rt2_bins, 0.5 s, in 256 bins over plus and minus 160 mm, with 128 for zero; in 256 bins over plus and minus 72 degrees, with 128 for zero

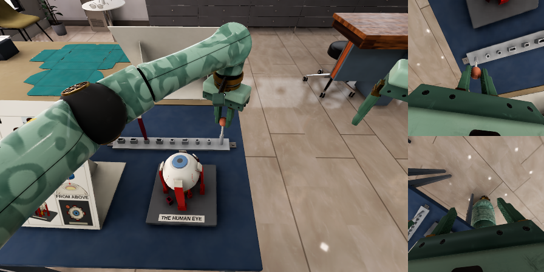R 455 -353 220, 1 -1 -100, -56 -83 0, 93. L 583 -42 114, 0 0 -100, 49 87 0, 22. Base. Camera 180 2 489, 67 2 -74, 3 -100 0

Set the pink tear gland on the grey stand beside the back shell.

0 128 128 128 128 128 128 39 128 129 174 128 128 129 213 128 128 128
